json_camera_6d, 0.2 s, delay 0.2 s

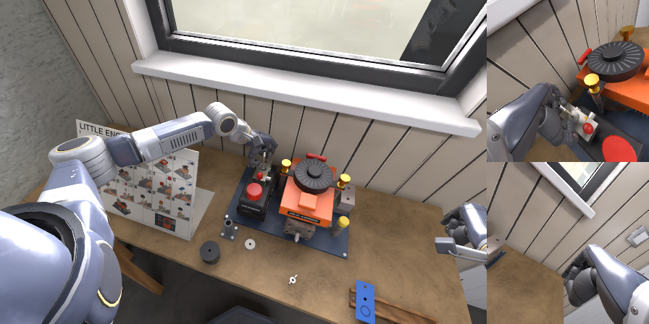R 490 147 531, 19 31 93, 39 -90 22, 0, tips 21 44 80, 17 48 125, 6 44 74, -10 40 66, -22 38 60. L 66 -2 720, 13 75 65, -76 50 -42, 20, tips 16 -22 106, 17 -70 107, 6 -44 73, -10 -40 65, -21 -39 59. Base. Camera 689, 0 -65 -76
{"right": {"position": [0.490, 0.147, 0.531], "rotation": [-0.903, -0.317, 0.290, 0.385, -0.896, 0.222], "gripper": 0.000, "thumb": [0.021, 0.044, 0.080], "index": [0.017, 0.048, 0.125], "middle": [0.006, 0.044, 0.074], "ring": [-0.010, 0.040, 0.066], "little": [-0.022, 0.038, 0.060]}, "left": {"position": [0.066, -0.002, 0.720], "rotation": [0.638, 0.441, -0.632, -0.759, 0.498, -0.419], "gripper": 0.020, "thumb": [0.016, -0.022, 0.106], "index": [0.017, -0.070, 0.107], "middle": [0.006, -0.044, 0.073], "ring": [-0.010, -0.040, 0.065], "little": [-0.021, -0.039, 0.059]}, "base": [0.000, 0.000, 0.000]}

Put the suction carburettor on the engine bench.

{"right": {"position": [0.490, 0.147, 0.531], "rotation": [-0.903, -0.317, 0.290, 0.385, -0.896, 0.222], "gripper": 0.000, "thumb": [0.021, 0.044, 0.080], "index": [0.017, 0.048, 0.125], "middle": [0.006, 0.044, 0.075], "ring": [-0.010, 0.040, 0.066], "little": [-0.022, 0.038, 0.060]}, "left": {"position": [0.067, 0.011, 0.735], "rotation": [0.638, 0.440, -0.632, -0.759, 0.498, -0.419], "gripper": 0.019, "thumb": [0.016, -0.023, 0.106], "index": [0.017, -0.071, 0.108], "middle": [0.006, -0.044, 0.074], "ring": [-0.010, -0.040, 0.066], "little": [-0.021, -0.039, 0.060]}, "base": [0.000, 0.000, 0.000]}
